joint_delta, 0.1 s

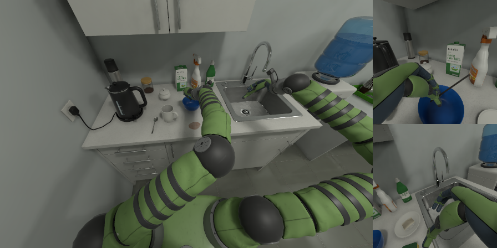R joints -90 -53 -67 114 -94 59 91, 609 -421 202, 43 48 -77, 74 -67 0, 75, tips 15 -4 144, 23 86 144, 7 85 143. L joints 103 -78 108 81 8 32 96, 733 -126 99, 49 -19 -85, -60 -78 -17, 2, tips 15 -32 146, 23 -49 144, 6 -50 144. Torso joints 417. Camera 50 -12 618, 66 -7 -75, -11 -99 0

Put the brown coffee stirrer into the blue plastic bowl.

Rt500500500i500499500m500500500 L505484506502505488510498t501494500i499504498m500503499
